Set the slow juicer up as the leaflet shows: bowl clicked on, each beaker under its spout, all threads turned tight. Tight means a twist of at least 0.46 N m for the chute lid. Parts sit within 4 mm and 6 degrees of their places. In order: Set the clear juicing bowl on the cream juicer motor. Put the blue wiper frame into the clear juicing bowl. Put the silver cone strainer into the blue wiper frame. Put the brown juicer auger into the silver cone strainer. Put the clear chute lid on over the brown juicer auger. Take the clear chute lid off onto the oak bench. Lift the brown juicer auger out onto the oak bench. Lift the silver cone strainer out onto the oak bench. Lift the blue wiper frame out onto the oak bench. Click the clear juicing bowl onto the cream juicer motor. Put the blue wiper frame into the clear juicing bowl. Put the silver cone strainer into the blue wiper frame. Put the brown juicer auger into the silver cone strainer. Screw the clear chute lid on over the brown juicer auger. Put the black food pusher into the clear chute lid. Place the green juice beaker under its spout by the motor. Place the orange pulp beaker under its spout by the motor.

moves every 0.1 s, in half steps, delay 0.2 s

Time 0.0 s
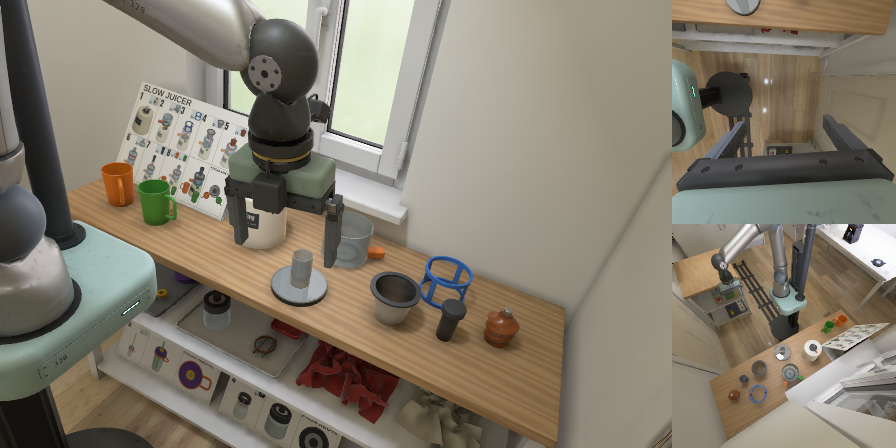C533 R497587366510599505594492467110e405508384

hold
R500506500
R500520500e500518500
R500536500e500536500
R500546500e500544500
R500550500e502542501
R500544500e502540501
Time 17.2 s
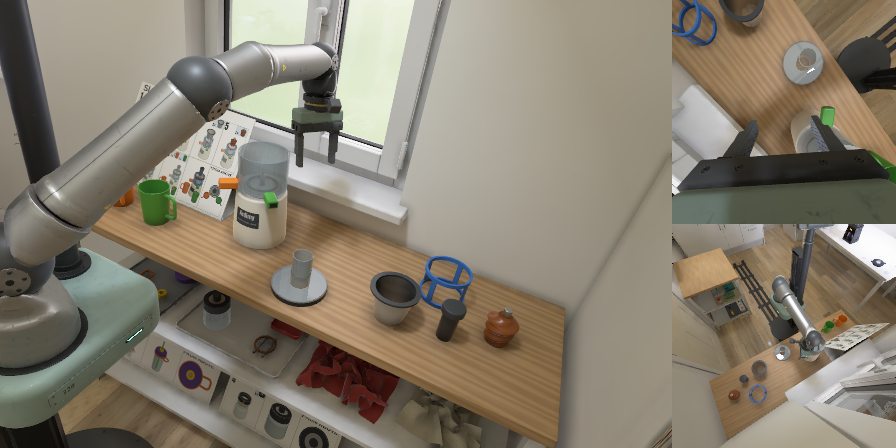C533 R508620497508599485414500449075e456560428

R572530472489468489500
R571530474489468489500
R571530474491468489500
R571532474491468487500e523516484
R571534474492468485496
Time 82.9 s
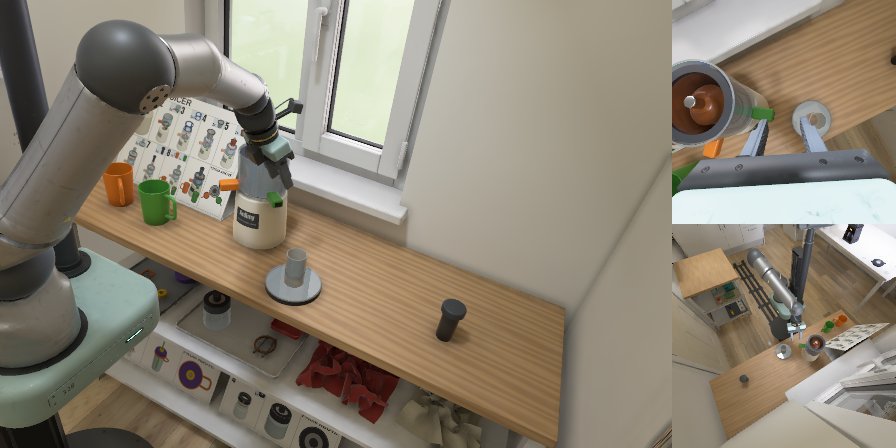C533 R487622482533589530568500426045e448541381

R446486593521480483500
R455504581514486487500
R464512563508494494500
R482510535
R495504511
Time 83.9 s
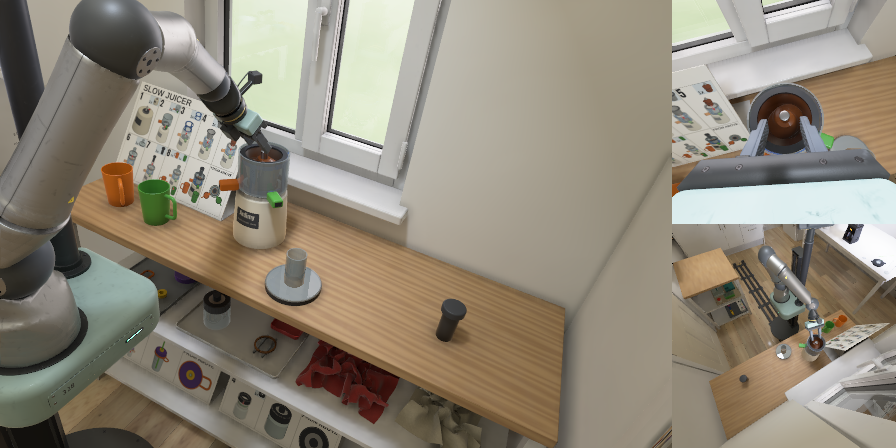C533 R472617508539577551580500439045e440537396

hold
R508516508
R516532519
R517536521
R514530516
R508520510
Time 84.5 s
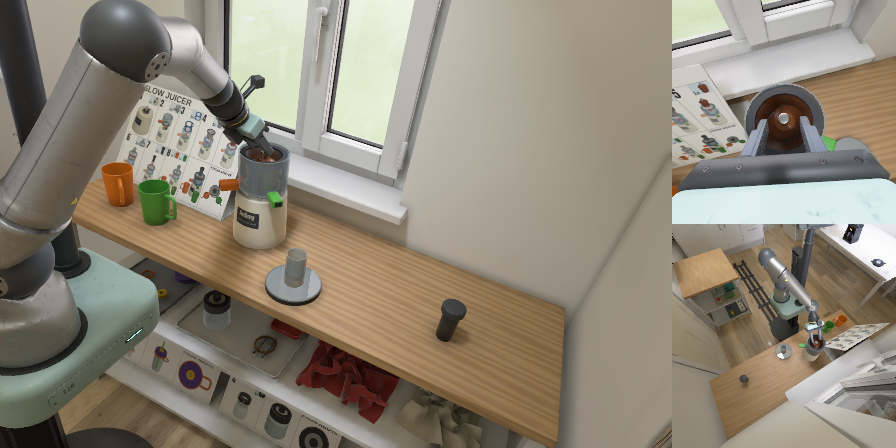C533 R474621511539577551580500440045e443539398

hold
R500500500
hold
R500500500500500500460
R500500500500500500460
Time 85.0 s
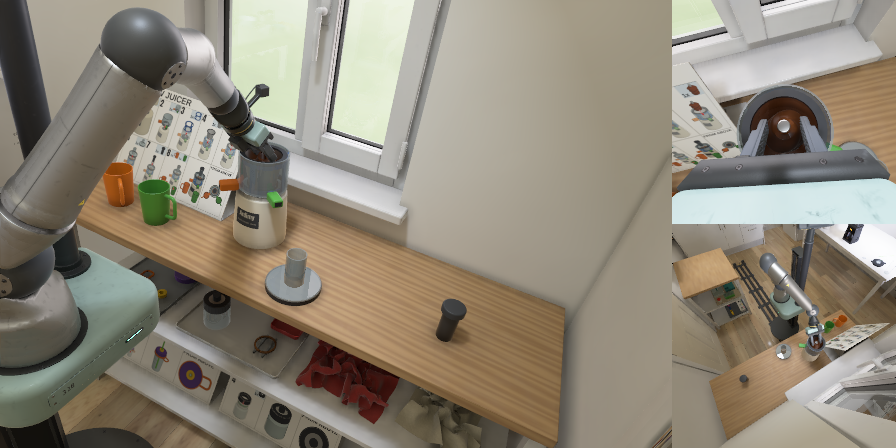C533 R475625513539577551580500439045e446541402

R500502500500500500466
hold
hold
hold
R501476498
R502446499
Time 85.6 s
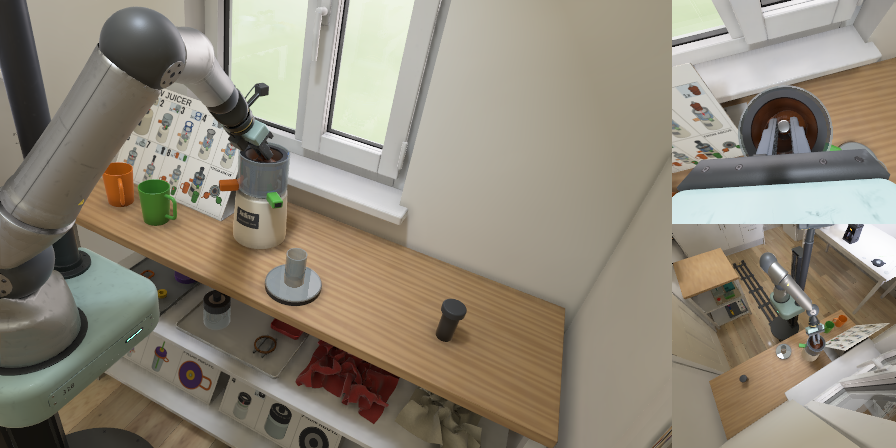C533 R475625513539577551580500440017e445541402

R500424500e492492475
R500418500e492492475
R500420500e491492481
R502428499
R513446489
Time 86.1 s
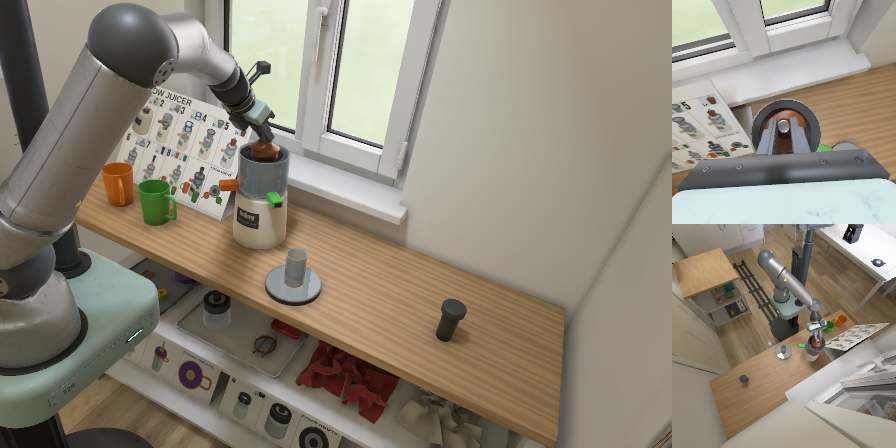C533 R476610513539577551580500440017e443539397

R526462472500502500500
R547476451500506500500
R563486436502510499500
R572502426501514498500
R571516424500518500500
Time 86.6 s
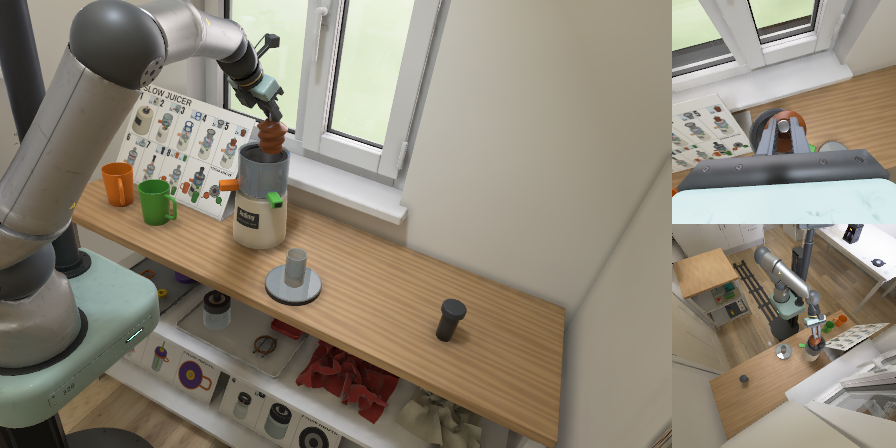C533 R481597507540577550578500438017e442538389

R567532429500518500500
R564546432500518500500
R561558438500518500500
R556566439500518500500e508504494
R551572443500518500500e513506499
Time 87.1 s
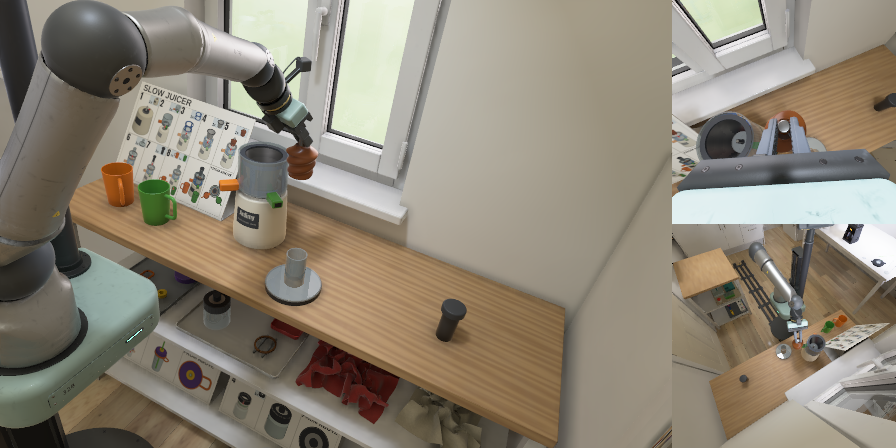C533 R499602488547576545569500428017e440537379

R548574445500518500500
R548574447500518500500
R547576449500518500500
R547578449498518499500
R545578450498518499500
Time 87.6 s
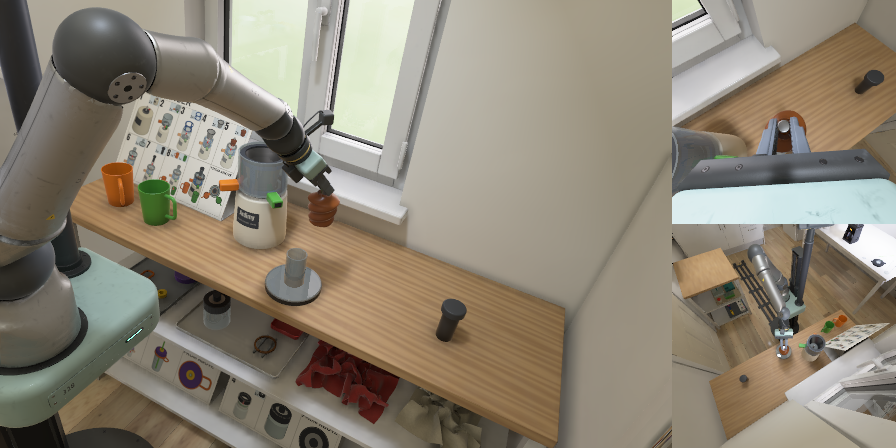C533 R515624471554576535554501416017e444538380

R542580451500518500500e545532502
R542582451500518500500e554542494
R542582451500516500500
R539580457500512500500
R533570461500508500500
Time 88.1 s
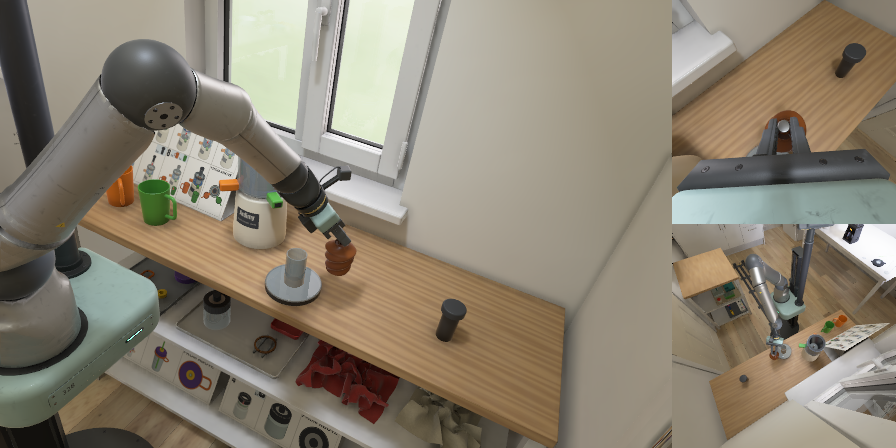C533 R528646457559577525539500408017e455546382

R526556472500506500500
R512536485
R503522497
R501512498
R500506500
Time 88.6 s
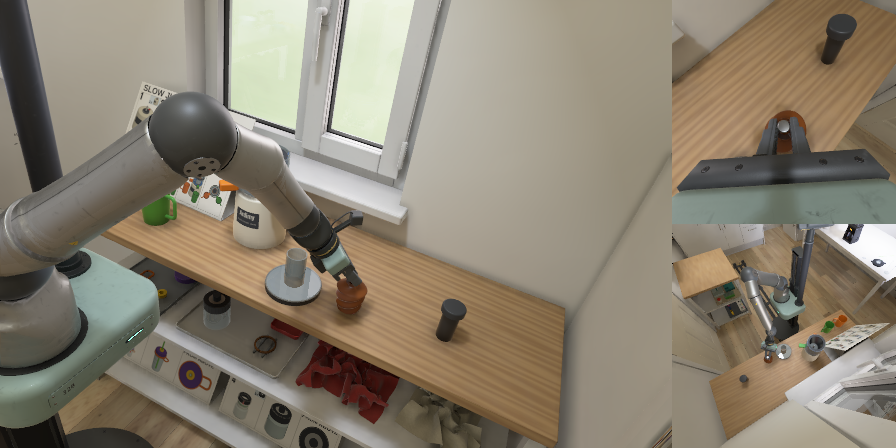C533 R536664448561577521532500405017e466558379

R498502499
hold
hold
R500504500500500500528
hold
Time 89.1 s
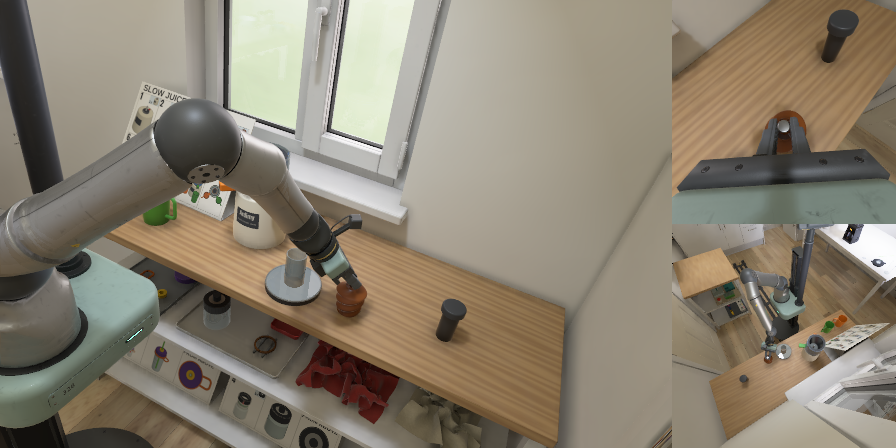C533 R536666448561576520532500405017e468559379

R500502500
hold
hold
hold
R493476502
R484446504499498502500
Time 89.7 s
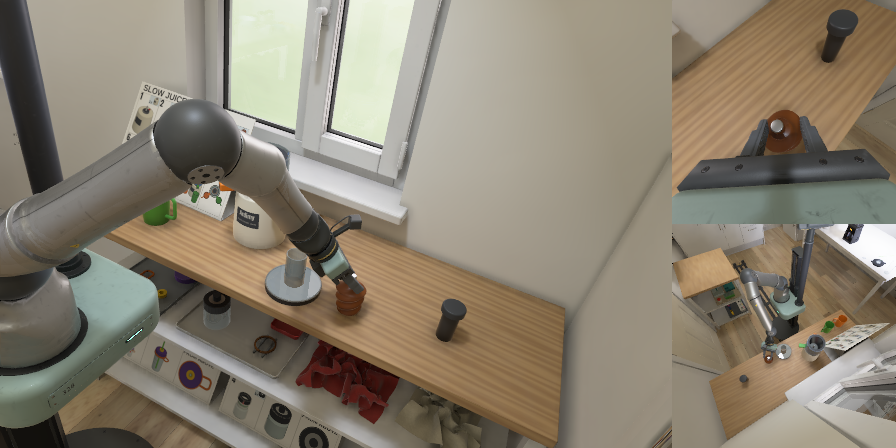C533 R536666448561576521532500405045e468559379

R469428521500494500500e448446507
R457424536500490500500e445448510
R448428548500484500500
R441430556500480500504
R441436558499480502500
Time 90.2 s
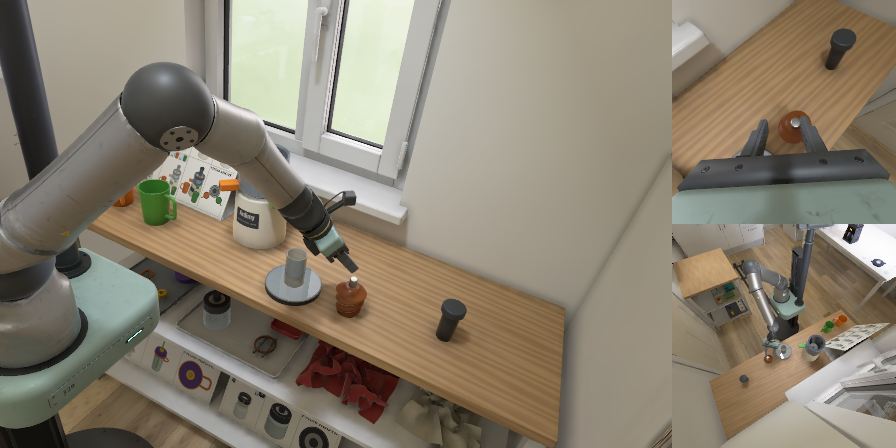C533 R530652452560577523536500407045e457548380

R438436560500480500500
R438438560500480500500
R438440560500480500503e469482498
R439442562500480500500
R438446562500480500500
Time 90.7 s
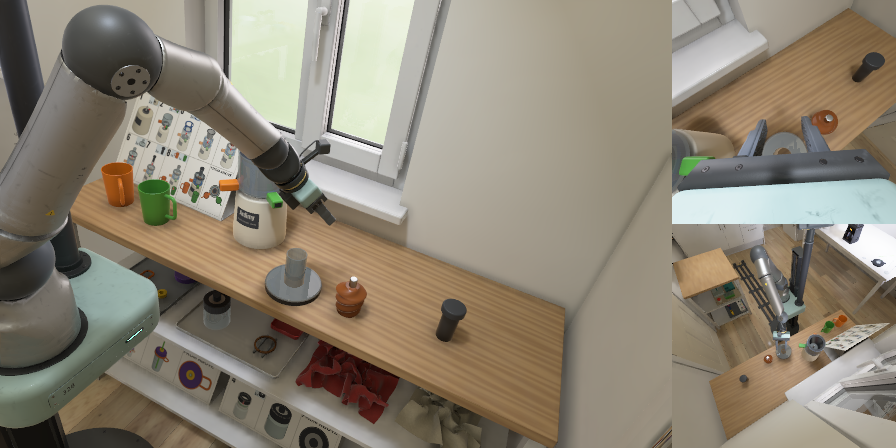C533 R513633468555577534553500415049e442537384

R434450567500480500500
R432458568500480500503
R431468572501480502500
R428478574499480502500
R428496574500480500500
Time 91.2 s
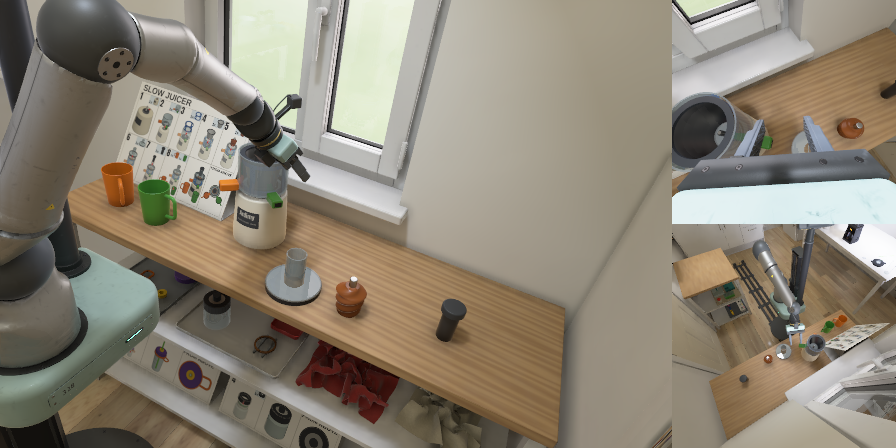C533 R497620484548576543567500425055e437535385

R430508574500484500500
R443516563500490500500
R458518549502494501500
R476512527
hold
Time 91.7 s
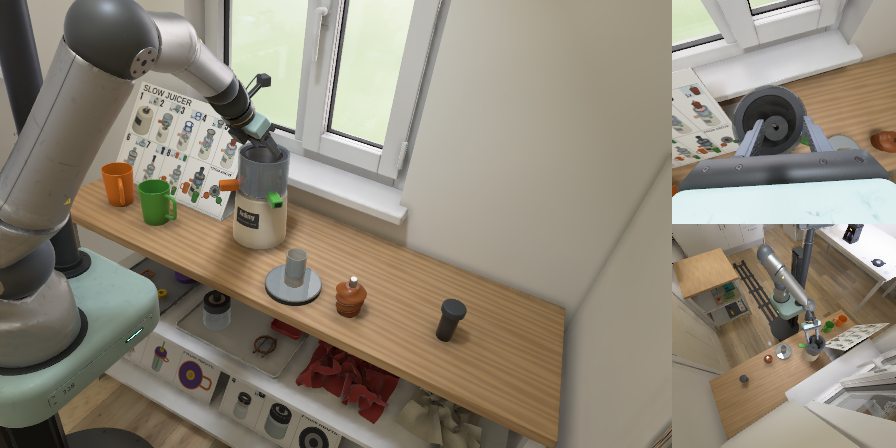C533 R476618506540577550579500438055e440536395

hold
R500500500
hold
hold
hold
